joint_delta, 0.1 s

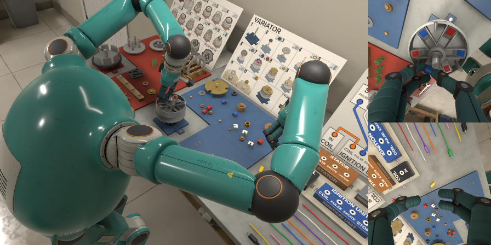R joints 101 99 -54 103 -72 105 56, 448 -400 1031, 1 0 -100, -92 40 -1, 29, tips 0 -24 129, 12 22 131, -12 23 131. L joints 134 38 -80 115 -64 98 -48, 330 26 974, -2 29 -96, -88 -45 -12, 3, tips 0 10 145, 12 -14 147, -12 -5 145. Torso joints 396. Base. Camera -118 -645 1644, 44 55 -71, 80 -60 4

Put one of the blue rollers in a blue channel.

R500500500500500500500501t500499500i500500500m500500500 L508491494519478491530497t500496498i500505498m500501500 B500500500
